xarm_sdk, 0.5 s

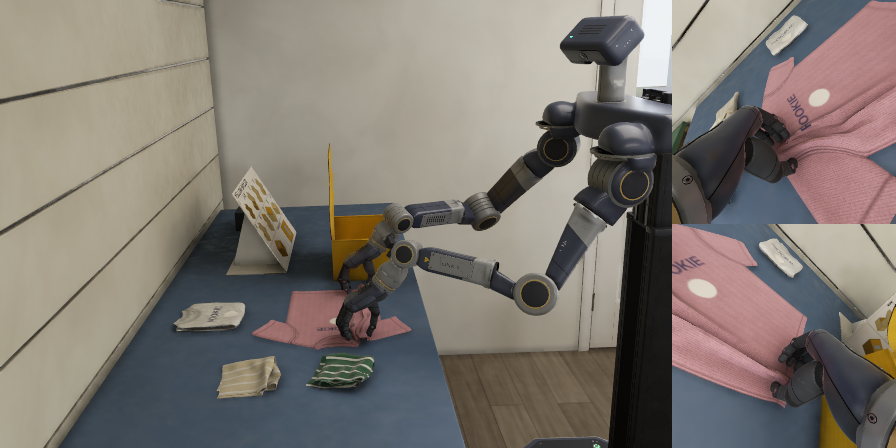R 648 -153 16, 3 0 -100, 100 0 3, 34, tips 16 24 124, 21 72 125, 4 74 125, -13 73 122, -27 75 109. L 647 114 16, 3 0 -100, -100 0 -3, 34, tips 15 -24 124, 21 -73 126, 5 -74 126, -13 -74 122, -28 -75 109. Base. Camera 645 1570 728, 3 -96 -29, -100 -2 -4
right.set_servo_cartesian([647.6, -153.1, 15.8, 178.5, -0.1, 90.1])
right.set_gripper_position(297)
right.move_thumb(15.7, 24.3, 123.8)
right.move_index(21.1, 72.0, 125.1)
right.move_middle(4.0, 73.7, 124.9)
right.move_ring(-12.7, 72.7, 122.0)
right.move_little(-27.4, 74.8, 109.4)
left.set_servo_cartesian([647.1, 114.2, 16.1, -178.2, 0.0, -89.8])
left.set_gripper_position(305)
left.move_thumb(15.5, -24.0, 124.0)
left.move_index(21.1, -72.9, 125.6)
left.move_middle(4.5, -74.0, 125.6)
left.move_ring(-12.5, -73.7, 121.8)
left.move_little(-27.9, -75.4, 109.0)
base.move(0.0, 0.0, 0.0)

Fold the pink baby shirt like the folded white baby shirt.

right.set_servo_cartesian([649.3, -153.0, 13.6, 178.6, 0.0, 90.1])
right.set_gripper_position(361)
right.move_thumb(14.5, 17.0, 124.2)
right.move_index(21.1, 73.1, 125.1)
right.move_middle(4.0, 74.1, 125.0)
right.move_ring(-12.7, 74.4, 122.0)
right.move_little(-27.5, 75.3, 109.4)
left.set_servo_cartesian([648.4, 115.0, 13.3, -178.4, 0.0, -89.8])
left.set_gripper_position(380)
left.move_thumb(14.8, -15.4, 124.8)
left.move_index(21.1, -73.4, 125.9)
left.move_middle(3.5, -72.6, 125.1)
left.move_ring(-12.5, -74.4, 121.7)
left.move_little(-27.8, -76.2, 109.0)
base.move(0.2, 0.2, 0.0)
